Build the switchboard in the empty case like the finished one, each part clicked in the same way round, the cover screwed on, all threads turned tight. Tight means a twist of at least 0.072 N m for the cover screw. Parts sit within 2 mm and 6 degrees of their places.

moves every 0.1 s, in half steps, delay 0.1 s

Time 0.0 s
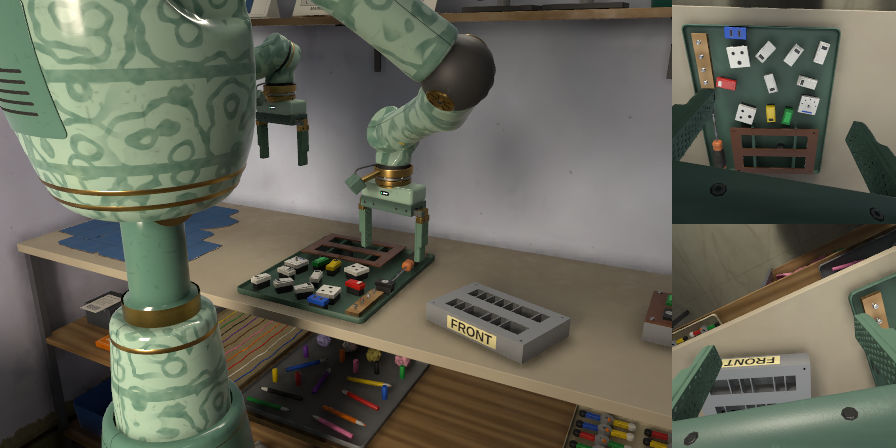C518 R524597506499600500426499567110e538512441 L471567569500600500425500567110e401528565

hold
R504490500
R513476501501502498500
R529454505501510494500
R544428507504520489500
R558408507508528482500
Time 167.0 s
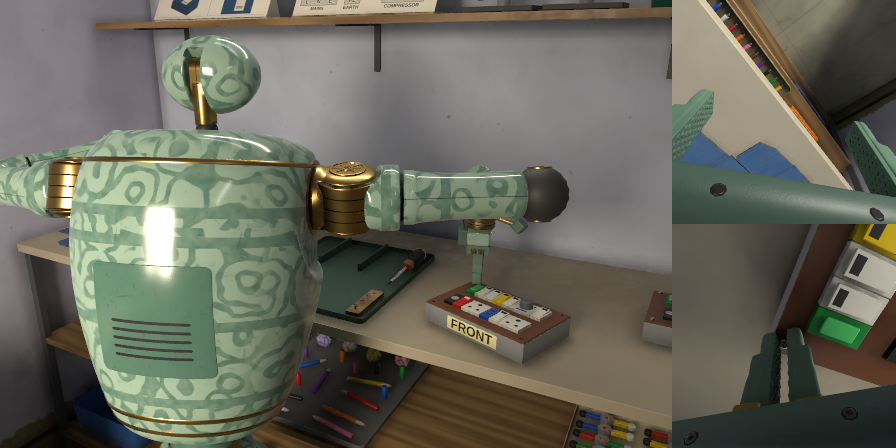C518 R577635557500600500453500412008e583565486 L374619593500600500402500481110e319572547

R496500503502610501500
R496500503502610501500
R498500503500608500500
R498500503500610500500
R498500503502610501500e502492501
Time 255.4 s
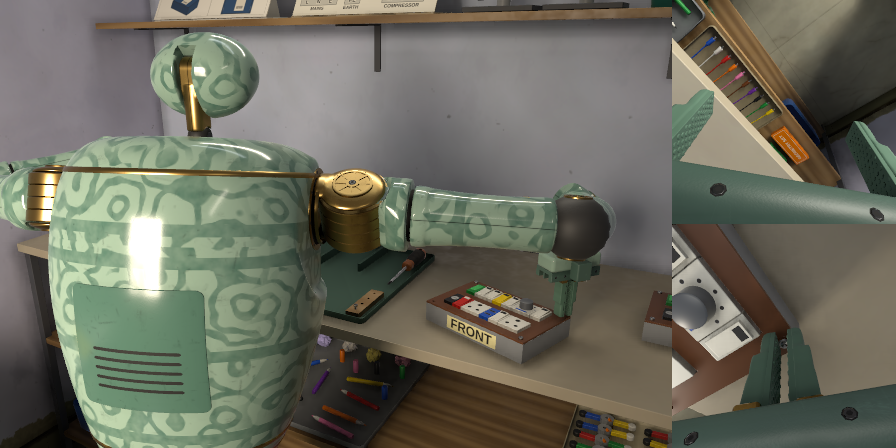C518 R611635515499600500595501532008e584567450 L376619572500600500402500481110e322570526

R501500498501434498505
R500500500500410500500
R500498500500396500500
R500498500500388500500
R500498500500386500500
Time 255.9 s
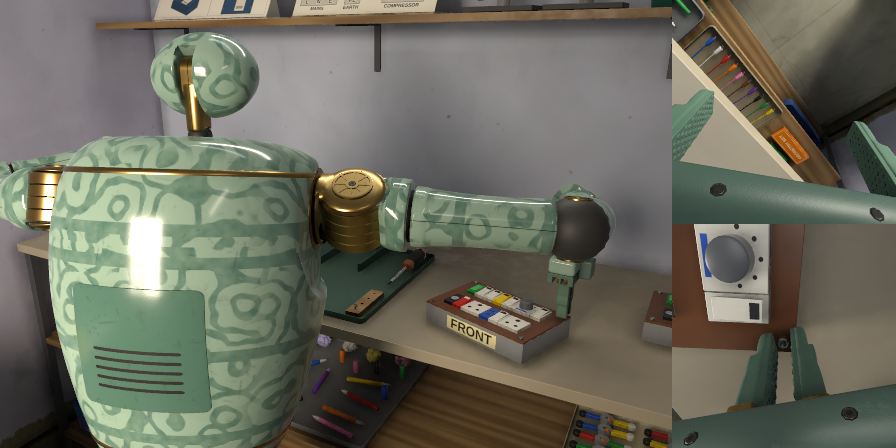C518 R611635515500600500538500592013e584567449 L376619572500600500402500481110e321570526

R498500499500388500500
R498500499500386500500
R501498498500386500500
R501498498500386500500
R500500500499388502500
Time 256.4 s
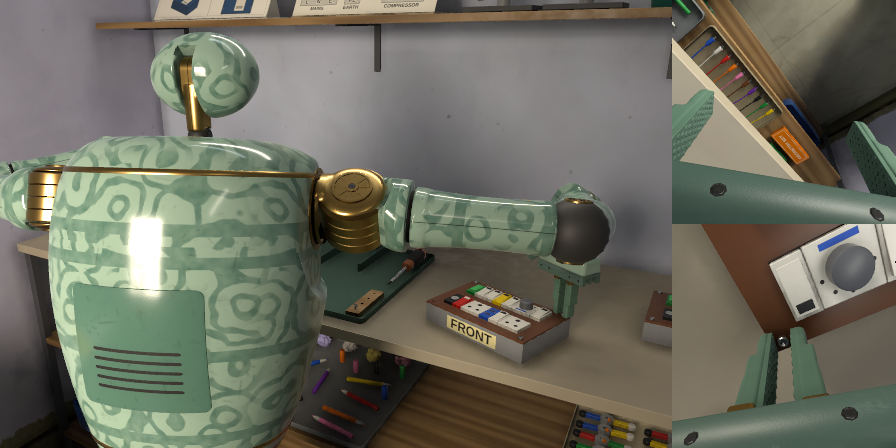C518 R611635515500600500437500578013e584568449 L376619572500600500402500481110e321570526

R500500500499386502500
R500498500500386500500
R498498499500386500500
R499498497500386500500
R501498498502386501500
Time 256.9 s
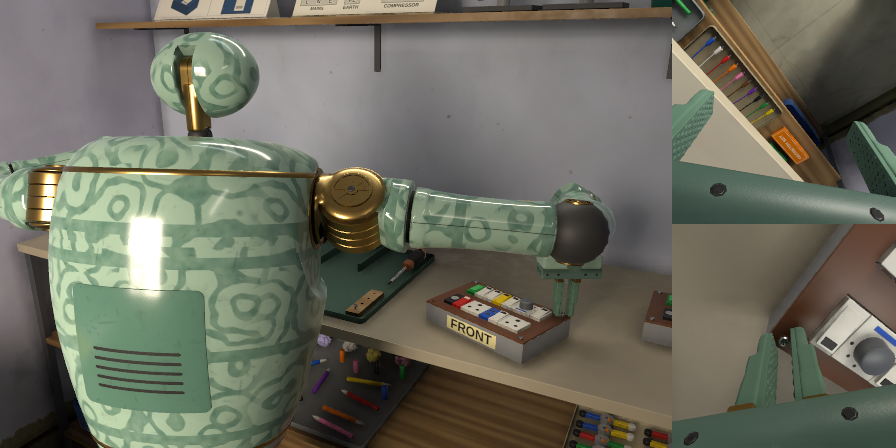C518 R611635515500600500402499481013e584569449 L376619572500600500402500481110e321570526

R500500500500388500500
R500498500500388500500
R498498499500386500500e502498501
R498498499502386501500
R500498500502386501500
